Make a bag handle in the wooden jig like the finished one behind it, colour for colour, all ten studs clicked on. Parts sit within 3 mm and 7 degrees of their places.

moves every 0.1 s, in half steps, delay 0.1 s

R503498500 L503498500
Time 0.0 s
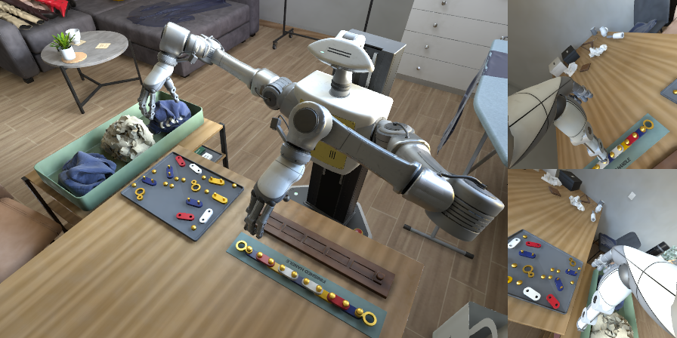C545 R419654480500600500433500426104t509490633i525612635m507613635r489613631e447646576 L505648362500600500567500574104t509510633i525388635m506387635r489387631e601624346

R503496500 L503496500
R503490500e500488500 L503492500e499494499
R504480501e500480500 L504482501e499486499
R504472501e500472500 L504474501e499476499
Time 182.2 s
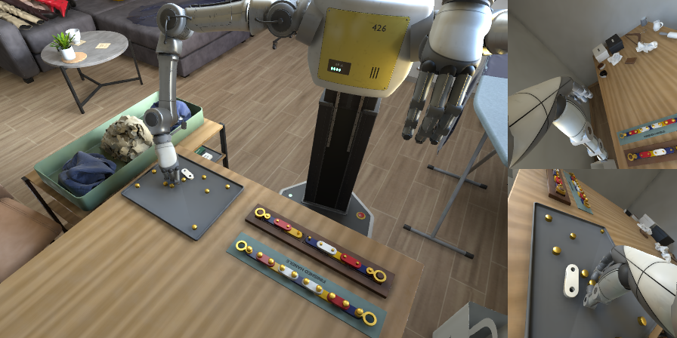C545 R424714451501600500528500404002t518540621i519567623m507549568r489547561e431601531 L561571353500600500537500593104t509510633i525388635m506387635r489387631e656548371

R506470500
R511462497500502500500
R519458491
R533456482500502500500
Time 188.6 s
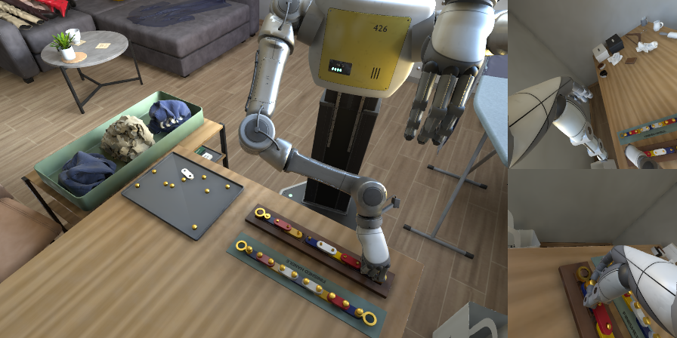C545 R578707356500600500510500401002t518540622i519567623m507549568r489547561e499640425 L561571352500600500537500593104t509510633i525388635m506387635r489387631e656548371

Rt500503499i501496499
Rt500501500i500499500
Rt500499500i500501500
hold
Rt500499500i500501500
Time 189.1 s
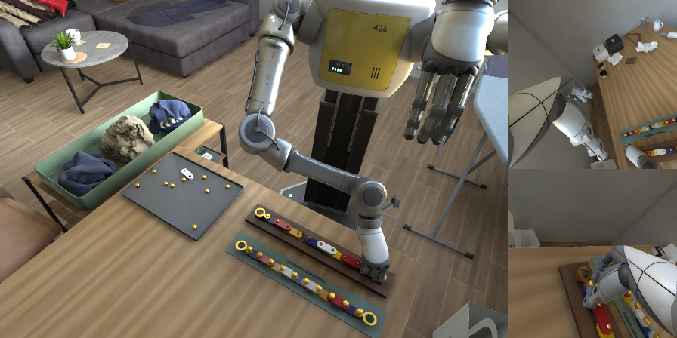C545 R578707356500600500510500401004t518538622i519568623m507549568r489547561e499640425 L561571352500600500537500593104t509510633i525388635m506387635r489387631e656548371

Rt500499500i500501500
Rt499496500i499504500
Rt498488500i499508500m500499505r500498504
Rt498488500i499508500m500499506r500499506
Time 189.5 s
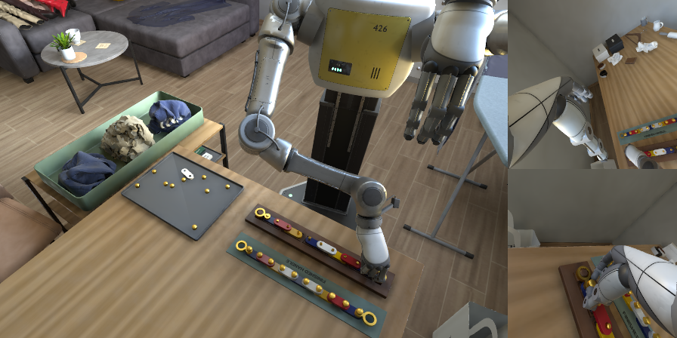C545 R577707356500600500510500401008t517536622i518571623m507549568r489547561e498640425 L561571352500600500537500593104t509510633i525388635m506387635r489387631e656548371

Ri499504500m500500506r500499506
Rt500497500m500500507r500499506
Ri500499500m500500506
Rm500499505r500498504
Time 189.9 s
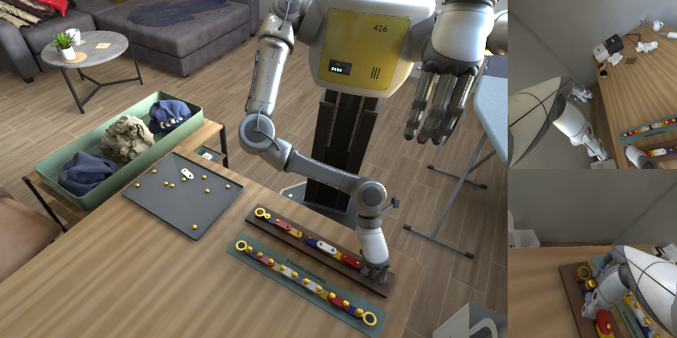C545 R577707356500600500510500401020t516525622i517576623m507548576r489545568e498640425 L561571352500600500537500593104t509510633i525388635m506387635r489387631e656548371

hold
R499492501
R499482501
R496472504e491484492
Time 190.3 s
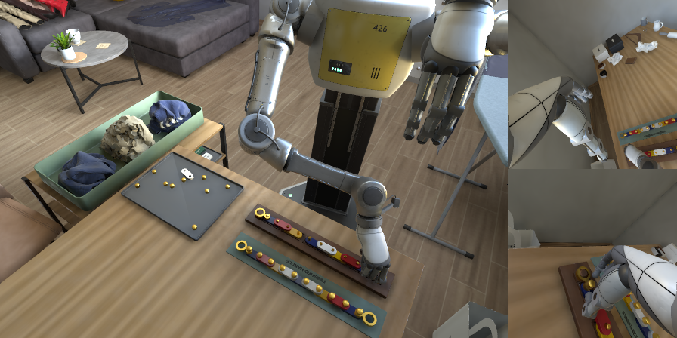C545 R577706356500600500510500401019t516526622i517576623m507547580r489543571e498640425 L561571352500600500537500593104t509510633i525388635m506387635r489387631e656548371

R489462509499504499500e483482492
R477458519500508500500
R456462533500512500500
R437472545500514500500
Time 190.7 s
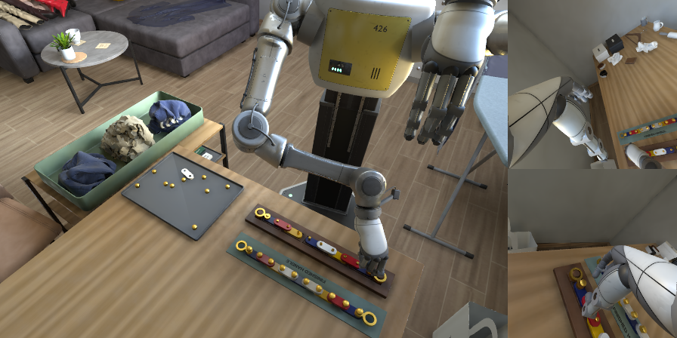C545 R573698359500600500505500400019t516526622i517576623m507547580r489543571e492637425 L561571352500600500537500593104t509510633i525388635m506387635r489387631e656548371

R423482554500516500500e431502534
R416490562501516501500e427502541
R411494565501514501500e424504550
R409500566501514501500e423504557
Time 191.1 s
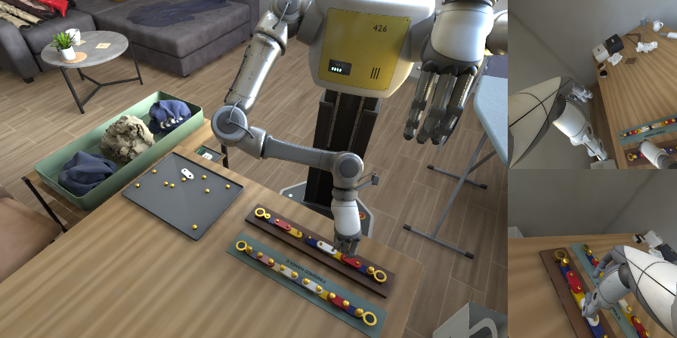C545 R558695370500600499495499400019t516526622i517576623m507547580r489543571e480638432 L561571353500600500537500593104t509510633i525388635m506387635r489387631e656548371

R408500565501516501500e428502561
R409500566501516501500e429500565
R408502568501514501500e430496571
R407502566501514501500e431492572
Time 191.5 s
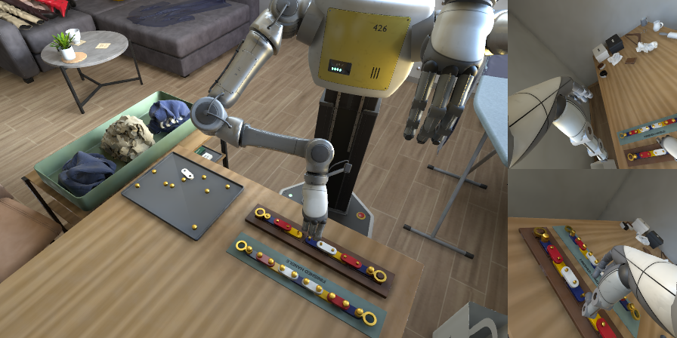C545 R539695383500600499484499401019t516526622i517576623m507547580r489543571e464639445 L561571353500600500537500593104t509510633i525388635m506387635r489387631e656548371

R408500565501516501500e434488575
R411500565501516501500e438484579
R411500565500516500500e441478582
R409500566500516500500e443472586
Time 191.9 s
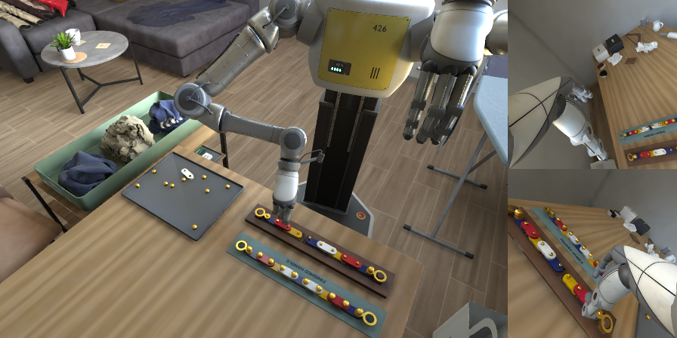C545 R519695396500600499473499404019t516526622i517576623m507547580r489543571e450637462 L561571353500600500537500593104t509510633i525388635m506387635r489387631e656548371

R409500566501514501500e447468587
R411500565501514501500e453462587
R412500563501516501500e456456587
R412500563500516500500e463450588
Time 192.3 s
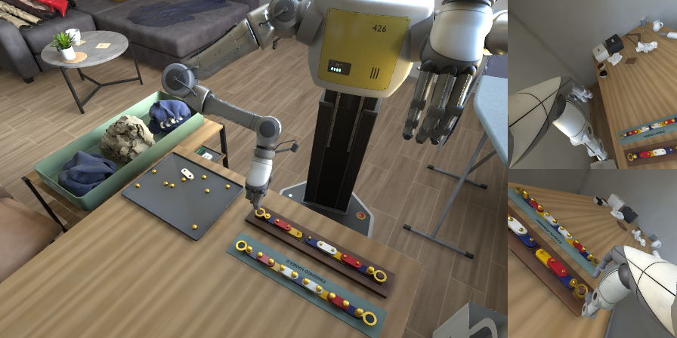C545 R500695410500600500463500407019t516526622i517576623m507547580r489543571e438630481 L561571353500600500537500593104t509510633i525388635m506387635r489387631e656548371

R412500563500514500500e467446589
R411498565501514501500e473442586
R411498565501516501500e477436582
R412500563500516500500e484432577
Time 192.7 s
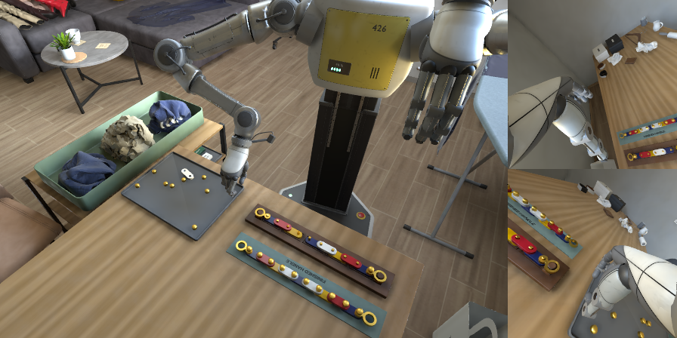C545 R481695424500600500453500412019t516526622i517576623m507547580r489543571e431618501 L561571353500600500537500593104t509510633i525388635m506387635r489387631e656548371

R412500563500516500500e489430571
R412498563500516500500
R414498565499514501500
R414500565500514500500
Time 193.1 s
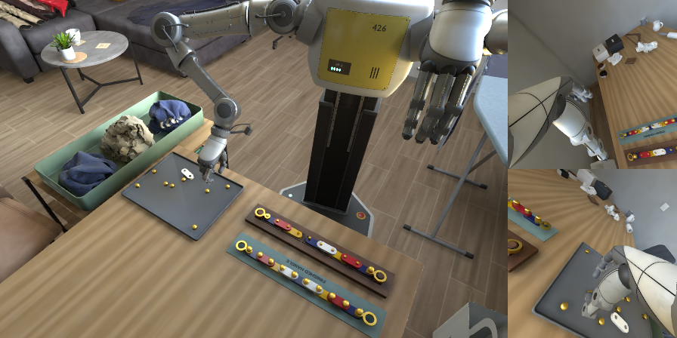C545 R462695437500600500443500418019t516526622i517576623m507547580r489543571e428603517 L561571353500600500537500593104t509510633i525388635m506387635r489387631e656548371

R412502563501516501500
R416504562501516501500
R425508556500514500500
R434516548499514501500e503470514
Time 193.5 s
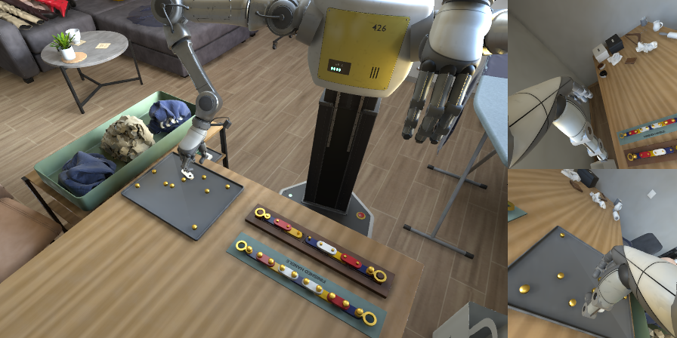C545 R443696450500600500434500425019t516526622i517576623m507547580r489543571e430590528 L561571353500600500537500593104t509510633i525388635m506387635r489387631e656548371

R449522538499516501500e502492504
R464526527500516500500
R479528516501512501500
R492522509501508501500
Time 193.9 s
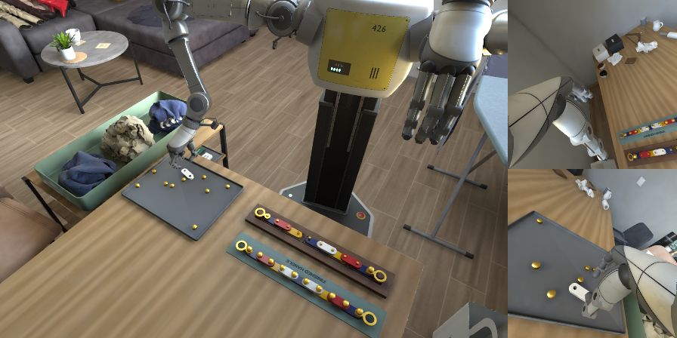C545 R433702458500600500426500432019t516526622i517576623m507547580r489543571e430586531 L561571353500600500537500593104t509510633i525388635m506387635r489387631e656548371

R499510504
hold
hold
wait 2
R504498498
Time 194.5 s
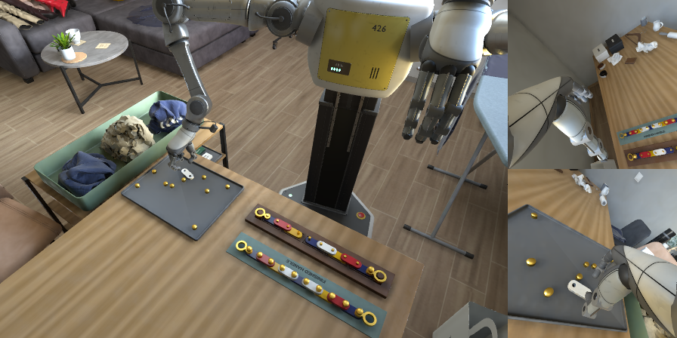C545 R432704458500600500425500434019t516526622i517576623m507547580r489543571e430589531 L561571353500600500537500593104t509510633i525388635m506387635r489387631e656548371

R507498498
hold
hold
hold
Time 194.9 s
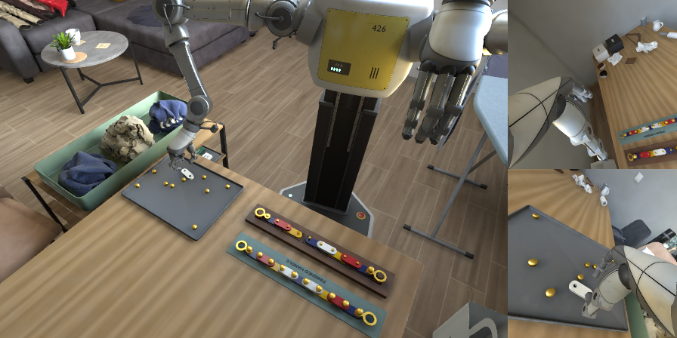C545 R433704458500600500425500434019t516526622i517576623m507547580r489543571e430589531 L561571353500600500537500593104t509510633i525388635m506387635r489387631e656548371

R501516501
R500532503500498500500
R503536503
R501532501
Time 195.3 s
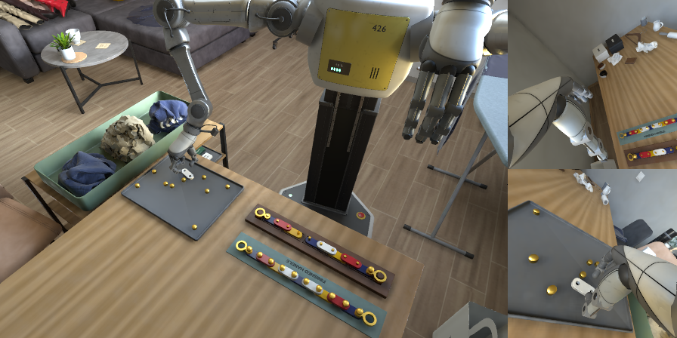C545 R432709458500600500425500433019t516526622i517576623m507547580r489543571e430592530 L561571353500600500537500593104t509510633i525388635m506387635r489387631e656548371

R501524501
R504516501
R501510501
R501506501
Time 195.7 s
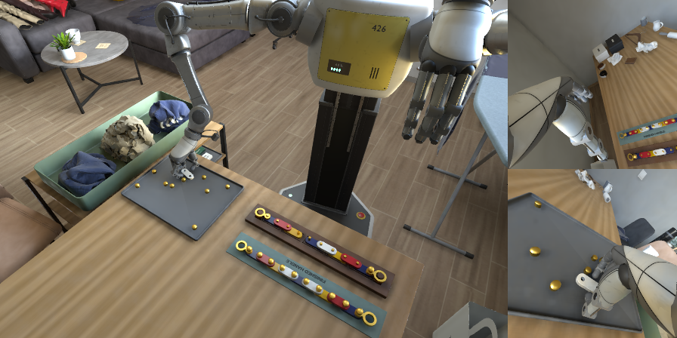C545 R432714458500600500425500433019t516526622i517576623m507547580r489543571e430598530 L561571353500600500537500593104t509510633i525388635m506387635r489387631e656548371

hold
hold
Rt500503501i500497501
Rt500504501i500496501
Rt501505500
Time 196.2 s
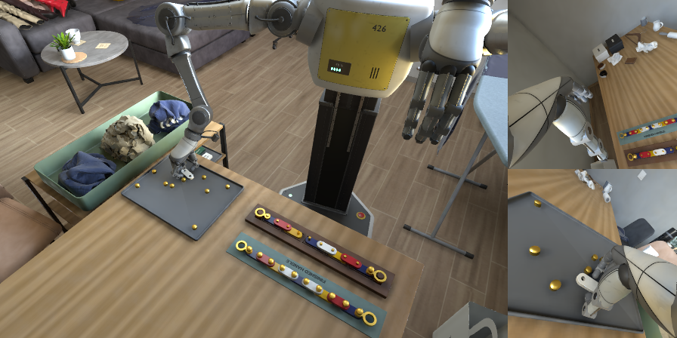C545 R432714458500600500425500433018t516527622i517575623m507547580r489543571e430598530 L561571353500600500537500593104t509510633i525388635m506387635r489387631e656548371

Rt501505500i501495500
Rt501506500i501495500
Rt501505500i501495500
Rt501505500i501495500
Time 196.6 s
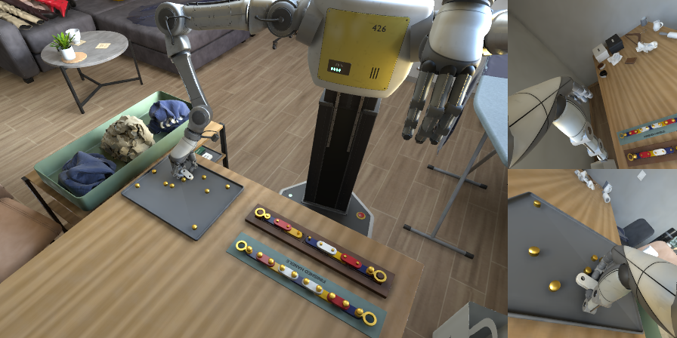C545 R432714458499600500425499433010t517533623i518572624m507547580r489543571e430598530 L561571353500600500537500593104t509510633i525388635m506387635r489387631e656548371

Rt500501499i500499499
Rt500504498i500495498m500500499r500500499
Rt501506498i501492497m500500497r500500497
Rt500508498i501491498
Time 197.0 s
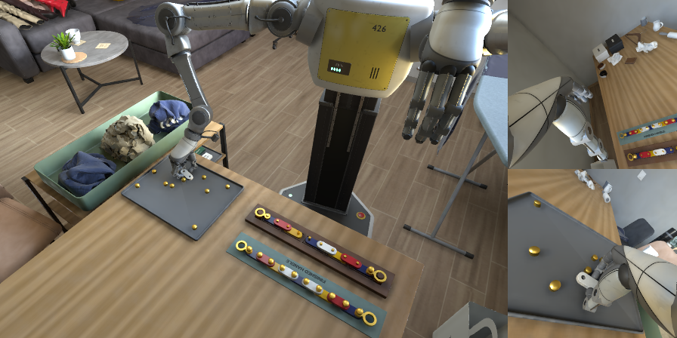C545 R432714458500600500425500433008t517535622i518572623m507547579r489543571e430598530 L561571353500600500537500593104t509510633i525388635m506387635r489387631e656548371

Rt500507498i501492498m500500497r500500497
R504500501500500500500t500507498m500500497r500500497
Rt500507498m500500497r500500497
Rt500507498m500500497r500500497
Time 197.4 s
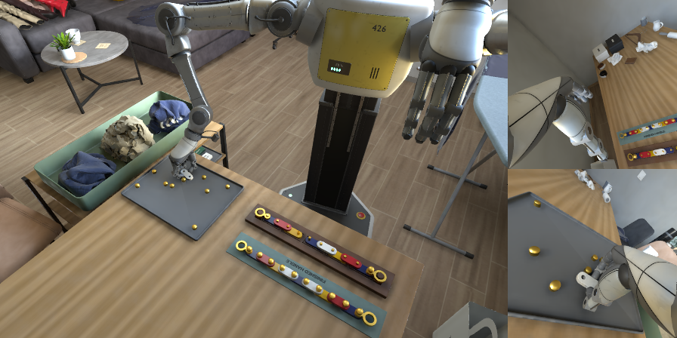C545 R432714458499600500425499433007t517536622i518571623m507547575r489543567e430599530 L561571353500600500537500593104t509510633i525388635m506387635r489387631e656548371

Rt500506498m500500497r500501497
hold
Rt500506498m500500497r500501497
Rt500506498m500500497
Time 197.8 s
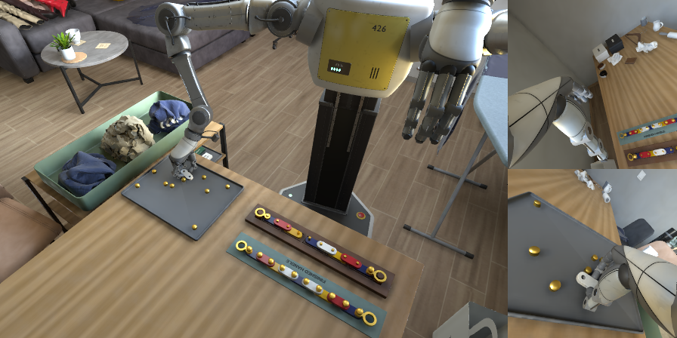C545 R432714458499600500425499433007t517536622i518571623m507547572r489544563e430599530 L561571353500600500537500593104t509510633i525388635m506387635r489387631e656548371

Rt500506498r500501498
Rt500506498m500501498
Rt500506498r500502499
Rt500506498
R503498503t500506498m500501499r500501499
R503492503t500506498
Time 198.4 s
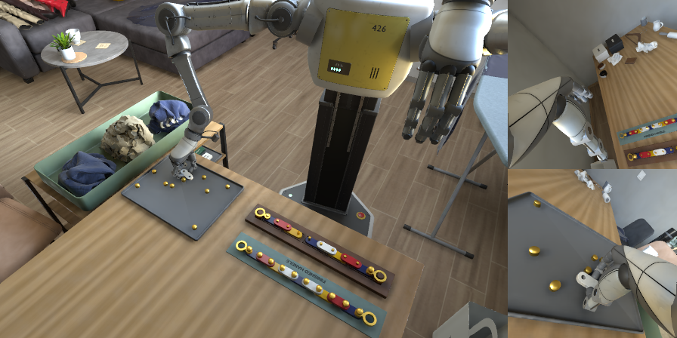C545 R432714458499600500425499433008t517536622i518571623m507548568r489547561e430599530 L561571353500600500537500593104t509510633i525388635m506387635r489387631e656548371

R504484501t500506498
R504476501500498500500t500507498
R507468498t500507498
R512460492500496500500t500507498
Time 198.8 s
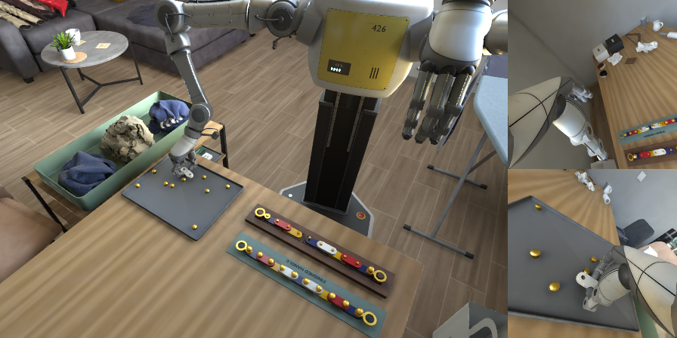C545 R433711458500600500426500433008t517535622i518571623m507549568r489547560e430596530 L561571353500600500537500593104t509510633i525388635m506387635r489387631e656548371

R526458483500496500500t500507498
R541460473500494500500t500507498
R558468463t500507498
R571476452500496500500t500507498e493530469
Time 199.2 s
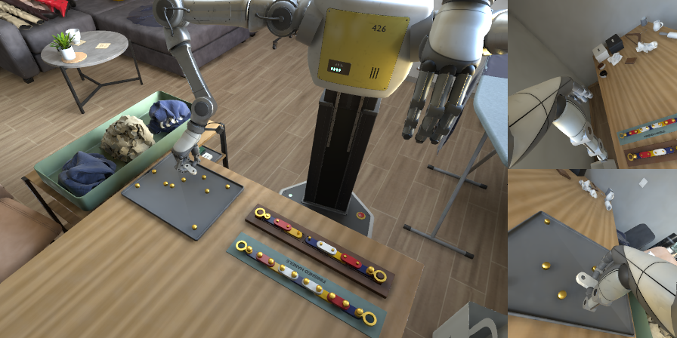C545 R439703453500600500428500430008t517535622i518571623m507549568r489547560e430592530 L561571353500600500537500593104t509510633i525388635m506387635r489387631e656548371

R584484444500496500500t499507498i501492497e492548455
R591490437500494500500t499507498e496566445
R595496435500494500500t499507498e500578438
R595498435500496500500t499507498e507586430
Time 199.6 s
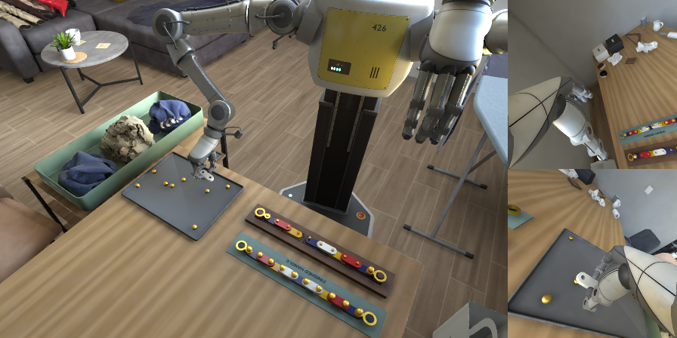C545 R456700441500600500431500428008t517535622i518571623m507549568r489547560e429601522 L561571353500600500537500593104t509510633i525388635m506387635r489387631e656548371

R596498436500496500500t499507498e514588423
R598496435500494500500t499507498e520586418
R596498433500494500500t499507498e527580408
R595498435500496500500t499507498e535576402
